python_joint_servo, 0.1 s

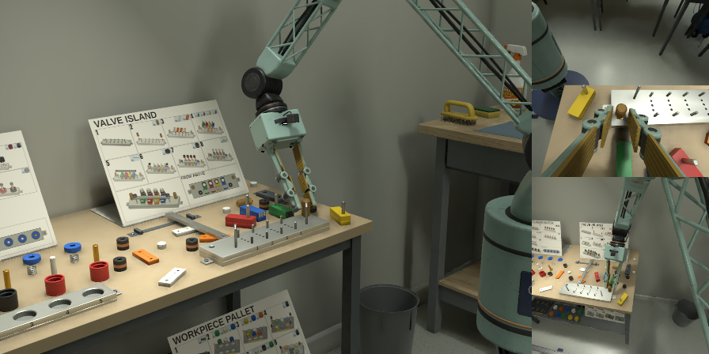R joints 94 38 106 25 65 -155, 115 -608 62, 41 40 -82, 70 -72 0, 33. Torso joints 21. Base. Camera 1758 -305 621, -93 -23 -28, -23 97 -2
arm.servo_j([1.643, 0.659, 1.859, 0.432, 1.141, -2.704])
arm.gripper.move(0.033)
torso.move(0.021)
base.move(0.000, 0.000, 0.000)

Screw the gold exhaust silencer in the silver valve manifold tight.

arm.servo_j([1.617, 0.639, 1.872, 0.386, 1.101, -2.709])
